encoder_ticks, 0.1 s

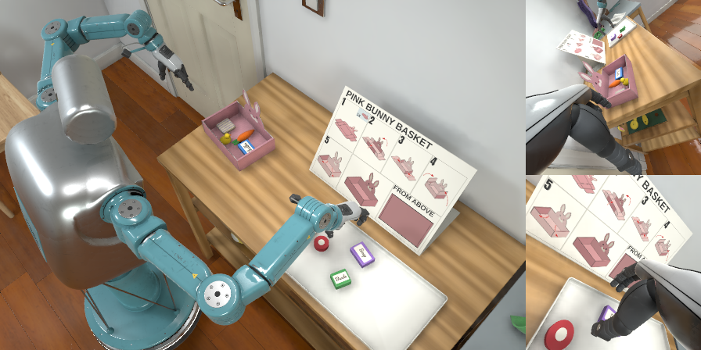R joints 98 84 -76 95 77 -60 22, 566 -506 99, 1 1 -100, 99 -12 1, 70, tips 15 4 124, 21 89 125, 4 89 126. L joints 107 71 -79 117 107 -65 -19, 482 233 132, -1 0 -100, -42 91 1, 72, tips 15 12 123, 16 -106 123, 7 -44 75. Torso joints 153. Base. Camera 109 -930 1268, 27 49 -83, 80 -59 -8
3162,3000,1179,3135,2924,1368,2294,70,15,4,124,21,89,125,4,89,126,3268,2851,1144,3384,3270,1305,1828,72,15,12,123,16,-106,123,7,-44,75,153,0,0,2048

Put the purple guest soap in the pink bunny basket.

3167,2979,1168,2955,3003,1399,2124,70,15,4,124,21,90,125,4,90,126,3269,2851,1144,3384,3271,1305,1828,71,15,12,123,16,-106,123,6,-44,75,153,0,0,2048
